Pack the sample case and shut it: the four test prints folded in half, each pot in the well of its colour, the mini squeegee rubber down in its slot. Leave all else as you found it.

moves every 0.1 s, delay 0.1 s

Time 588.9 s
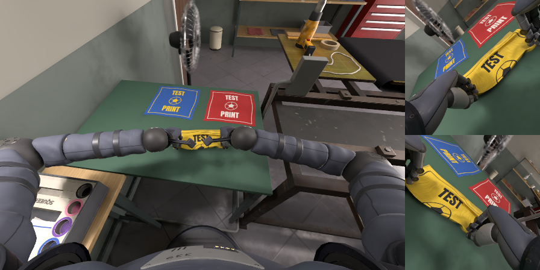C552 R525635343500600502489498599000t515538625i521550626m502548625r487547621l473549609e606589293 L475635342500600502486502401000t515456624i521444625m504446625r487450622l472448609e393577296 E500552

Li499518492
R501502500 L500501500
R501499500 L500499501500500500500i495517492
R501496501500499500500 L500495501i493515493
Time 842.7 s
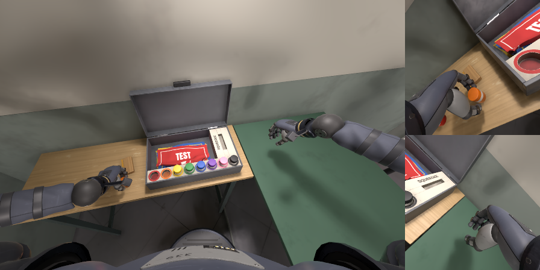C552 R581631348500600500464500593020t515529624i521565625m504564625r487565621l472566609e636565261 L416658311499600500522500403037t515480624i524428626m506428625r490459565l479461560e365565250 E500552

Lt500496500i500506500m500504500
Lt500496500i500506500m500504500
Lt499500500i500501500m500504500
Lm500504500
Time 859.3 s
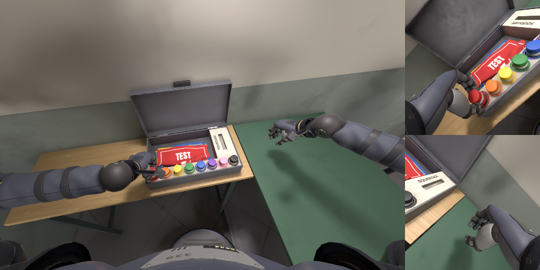C552 R581631348500600500464500593020t515529624i521565625m504564625r487565621l472566609e636565261 L451640315500600500501500400027t515477624i524435625m506436625r490457556l478459551e374577269 E500552

L500509500
L500508499
L500507500
L500505500
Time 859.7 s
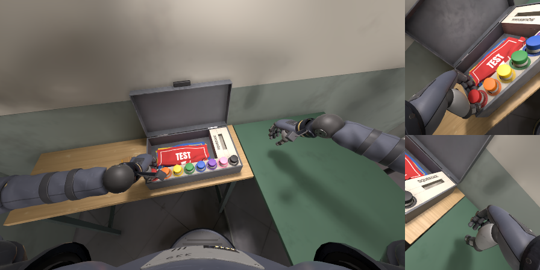C552 R581631348500600500464500593020t515529624i521565625m504564625r487565621l472566609e636565261 L451643315500600500501500400027t515477624i524435625m506436625r490457556l478459551e374579269 E500552

L500503499
L500502499
L500501500i499507498m500503500
hold
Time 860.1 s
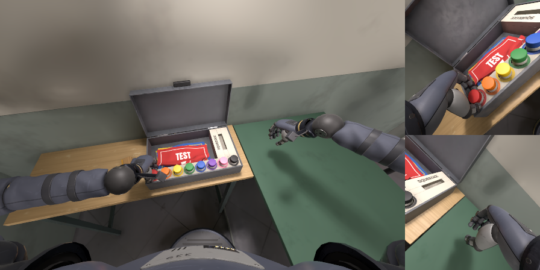C552 R581631348500600500464500593020t515529624i521565625m504564625r487565621l472566609e636565261 L451645315500600500501500400027t515477624i524435625m506436625r490457556l478459551e374579269 E500552

hold
Lt501494499i499504499m500502499
Lt501500500i499500500m500500499
Lt500502500i500498500m500498499
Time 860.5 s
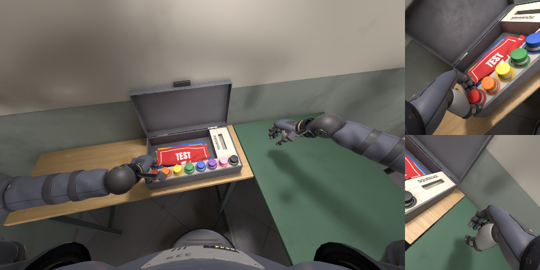C552 R581631348500600500464500593020t515529624i521565625m504564625r487565621l472566609e636565261 L451645315500600500501500400028t515478624i524434625m506436625r490457556l478459551e374579269 E500552

Lt500503500i500497500m500497500
Lt500503500i500496500m500496500
Lt500507500i500491500m500490500r500501502l500501501
Li500489500m500488500r500504504l501502505
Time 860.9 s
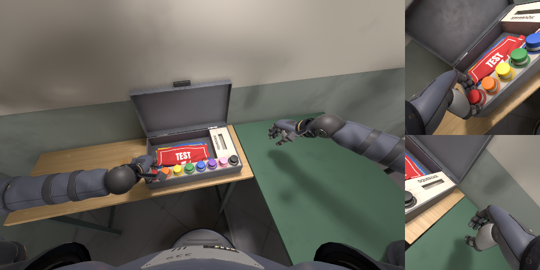C552 R581631348500600500464500593020t515529624i521565625m504564625r487565621l472566609e636565261 L451645315500600500501500400035t515481624i524430626m506432625r490457556l478459551e374579269 E500552

Lt500504500i500492500r500501505l500501504
Lr500501503l500501503
Lr500499504l500500502
hold
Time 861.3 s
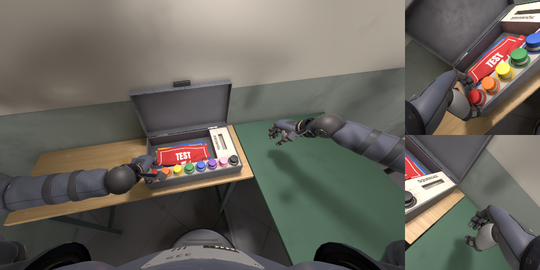C552 R581631348500600500464500593020t515529624i521565625m504564625r487565621l472566609e636565261 L451645315500600500501500400050t515486624i524421626m506421625r490459561l478460555e374579269 E500552

Lr500499503l501500502
Lr500500502
Ll500500502
Lr500501501l500500502
L500498500t500506500i500493500m500493500r500501501
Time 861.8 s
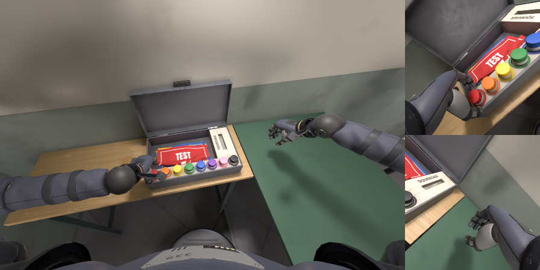C552 R581631348500600500464500593020t515529624i521565625m504564625r487565621l472566609e636565261 L451645315500600500501500400050t515486624i524421626m506421625r490459564l478461558e374579269 E500552

L500493500r500501501
L499487500i500495500m500495500
L498483499r500500501
L495482502500499501500
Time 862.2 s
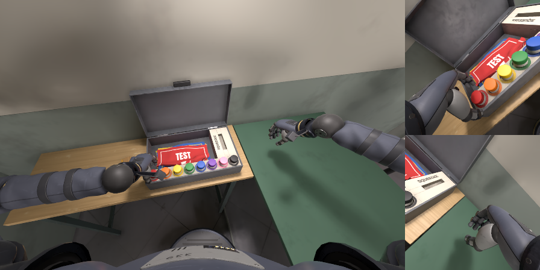C552 R581631348500600500464500593020t515529624i521565625m504564625r487565621l472566609e636565261 L450640315500600500501500400062t515492624i524415626m506415625r490460566l478461559e373577268 E500552

L488485506499497503500
L482490510499495506500e498490504
L478497513498492509500
L476502515498490511500
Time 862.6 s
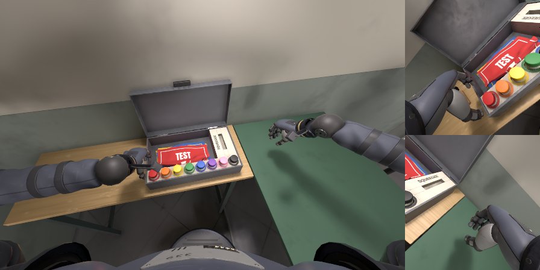C552 R581631348500600500464500593020t515529624i521565625m504564625r487565621l472566609e636565262 L444635318493600499507499400062t515492624i524415626m506415625r490460566l478461559e372574269 E500552

L474504517498490512500
L472505518498490512500
L472506518498490512500
L473507517498490513500
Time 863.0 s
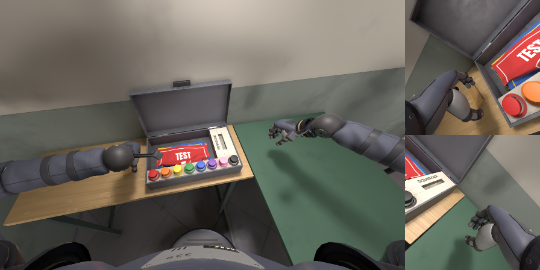C552 R581631348500600500464500593020t515529624i521565625m504564625r487565621l472566609e636565261 L432637325477597493523498403062t515492624i524415626m506415625r490460566l478461559e374574273 E500552

L476509516497490513500
L478516515497492513500
L480524515496494513500e515509517
L483527513495495513500
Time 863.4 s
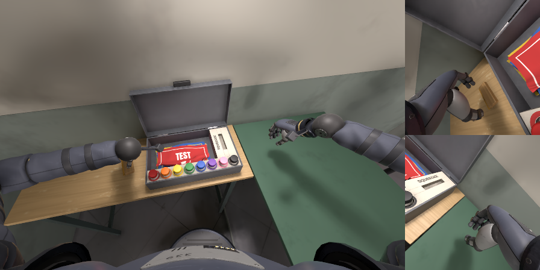C552 R581631348500600500464500593020t515529624i521565625m504564625r487565621l472566609e636565261 L420644333458589483536499407062t515492624i524415626m506415625r490460566l478461559e380578280 E500552

L487524510496496512500
L491521507497497509500
L494515505498498506500
L497509502499499504500
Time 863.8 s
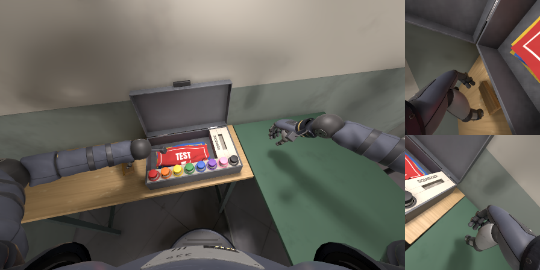C552 R581631348500600500464500593020t515529624i521565625m504564625r487565621l472566609e636565261 L415653336448582476541500409062t515492624i524415626m506415625r490460566l478461559e386583285 E500552

hold
L500501500
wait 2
Li500499500m500501500
Lt500505501i498494501m499511498
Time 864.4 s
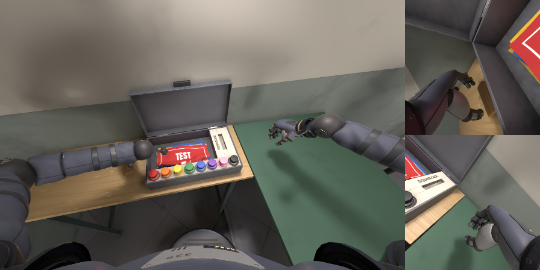C552 R581631348500600500464500593020t515529624i521565625m504564625r487565621l472566609e636565261 L415654336446581476542501409062t515492624i524415626m506415625r490460566l478461559e387584285 E500552

Lt500512500i495486500m499533479
Lt500517499i494484499m499538461
Lt500515498i493487497m500527456
Li496493498
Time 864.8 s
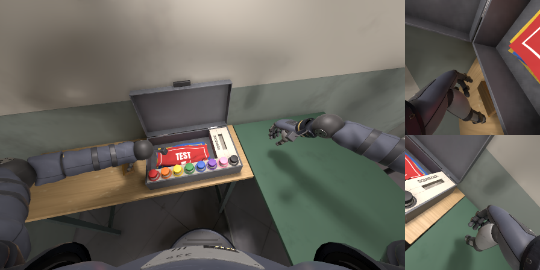C552 R581631348500600500464500593020t515529624i521565625m504564625r487565621l472566609e636565261 L415654336446581476541501409068t515509624i518397625m505454588r490460566l478461559e387584285 E500552

Lm501503490
Lm501501495
hold
L500501500m500500497
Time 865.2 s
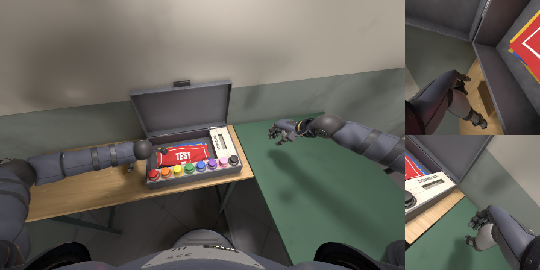C552 R581631348500600500464500593020t515529624i521565625m504564625r487565621l472566609e636565261 L415654336446581476541501409071t515512623i516395624m506457575r490460566l478461559e387584285 E500552

L499503500
L500507500
L500510500
L500512500
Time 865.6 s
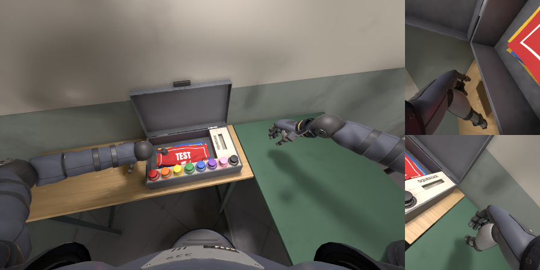C552 R581631348500600500464500593020t515529624i521565625m504564625r487565621l472566609e636565261 L415656336446581476541501409072t515512623i516394624m506457574r490460566l478461559e387585285 E500552

L499515500
L499515500
L500514500
L500511500
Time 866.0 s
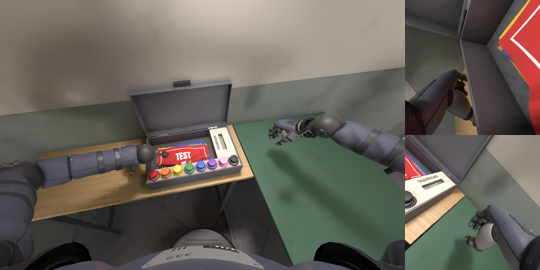C552 R581631348500600500464500593020t515529624i521565625m504564625r487565621l472566609e636565261 L414663337446581476542500409072t515512623i516394624m506457574r490460566l478461559e390588285 E500552

L500508500
L500504500
hold
hold
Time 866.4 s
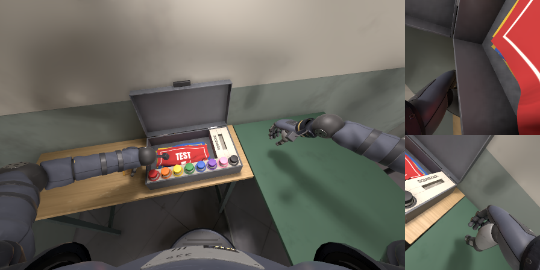C552 R581631348500600500464500593020t515529624i521565625m504564625r487565621l472566609e636565261 L414665337446581476542501409072t515512623i516394624m506457574r490460566l478461559e390589285 E500552

Lt500496501i499504501
hold
Lt500495501i499504501
Lt500493501i500507501
Lt500498501i500506501
Lt500491502i500509502m500500499r500500499
Lt501482503i501515503m500500497r500500497l501500498
Lt501472503i501522503
